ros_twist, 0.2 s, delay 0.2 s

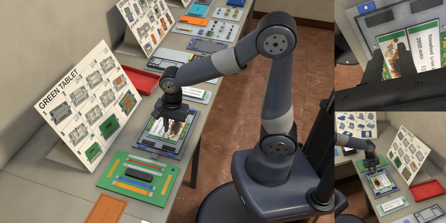R 385 -155 848, 0 1 -100, 86 -50 0, 26. Camera 540 625 1673, -13 -72 -68, -98 18 0

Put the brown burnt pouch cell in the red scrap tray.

twist: {linear: {x: -0.103, y: -0.191, z: -0.005}, angular: {x: 0.00, y: 0.00, z: 0.00}}
gripper: {position: 0.026}
